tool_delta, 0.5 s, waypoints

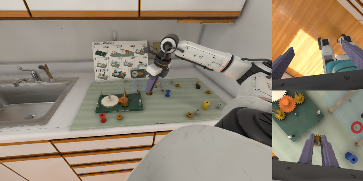R 72 343 500, -21 96 20, 69 0 73, 18. L -314 200 -83, 0 100 0, 62 0 78, 128. Base. Head -51 35. Camera 443, 0 57 82, 100 0 0

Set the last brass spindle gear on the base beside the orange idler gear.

R555434530512500463482 L500500500
